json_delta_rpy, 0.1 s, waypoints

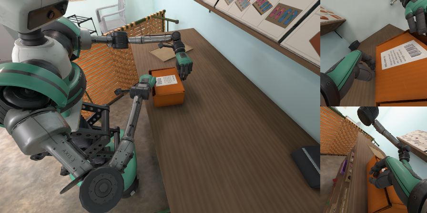R 411 30 864, 18 39 -90, 26 87 42, 6, tips 15 36 124, 24 57 125, 6 57 125, -10 40 66, -22 39 60. L 610 54 871, -8 -32 -94, -11 94 -31, 6, tips 14 -37 125, 23 -57 125, 6 -57 125, -10 -41 66, -22 -39 60. Base. Camera 354 -552 1369, 13 65 -75, 97 -25 -4

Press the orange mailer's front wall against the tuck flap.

{"right": {"position": {"x": 2.1, "y": -1.1, "z": 0.4}, "rotation": {"roll": 0.4, "pitch": -0.3, "yaw": -0.4}, "thumb": {"thumb_x": 0.0, "thumb_y": 0.0, "thumb_z": 0.6}, "index": {"index_x": 0.0, "index_y": 0.1, "index_z": 0.0}, "middle": {"middle_x": -0.1, "middle_y": 0.4, "middle_z": 0.1}, "little": {"little_x": 0.2, "little_y": 0.0, "little_z": 0.1}}, "left": {"position": {"x": -1.9, "y": 0.5, "z": 0.0}, "rotation": {"roll": 0.0, "pitch": 0.1, "yaw": -0.1}, "thumb": {"thumb_x": 0.7, "thumb_y": 0.0, "thumb_z": 0.1}, "index": {"index_x": 0.1, "index_y": -0.1, "index_z": 0.0}, "middle": {"middle_x": 0.5, "middle_y": -0.2, "middle_z": -0.1}, "ring": {"ring_x": 0.0, "ring_y": 0.0, "ring_z": 0.1}, "little": {"little_x": 0.1, "little_y": 0.0, "little_z": 0.1}}, "base": {"forward": 0.5, "left": 0.0, "turn_left": 0.0}}
